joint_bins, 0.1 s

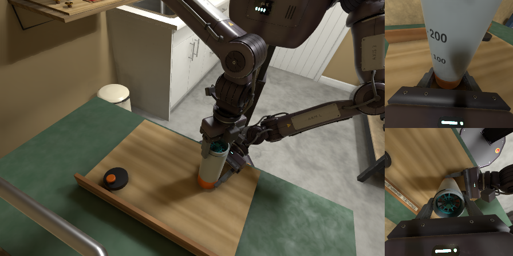R joints 93 17 -110 89 -70 3 115, 475 -47 185, 0 0 -100, -74 68 0, 71. L joints 39 25 -108 82 35 -26 -123, 469 -43 35, 73 -50 -47, -56 -83 0, 67. Torso joints 837. Base. Camera 879 -43 644, -70 -14 -70, -30 95 10

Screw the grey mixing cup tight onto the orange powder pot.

123 129 135 126 123 123 166 143 128 128 128 128 128 128 128 132 128 128 128 128
